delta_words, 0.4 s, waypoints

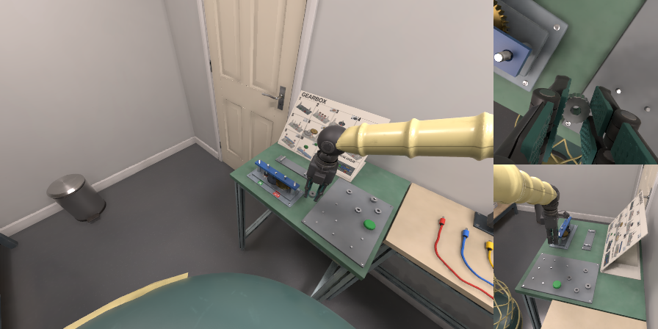R 244 543 428, 0 100 0, 87 0 -49, 22. Camera 640, 0 69 73, 100 0 0

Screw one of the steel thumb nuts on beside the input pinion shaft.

R left 99 up 42 away 104 ccw 16 close 22
